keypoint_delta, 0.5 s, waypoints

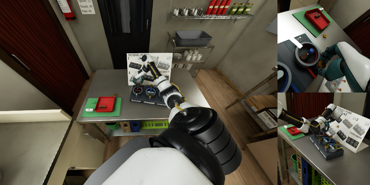R 0 577 582, 0 100 0, -98 0 -21, 18, tips 14 30 124, 24 63 125, 6 62 125, -10 43 55, -22 42 50. Base. Head -40 50. Camera 682, 0 77 64, 100 0 0

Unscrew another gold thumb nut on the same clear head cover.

R501500498511500469489500534t501493500i500507500m500510500r500499503l501497504 B500500500
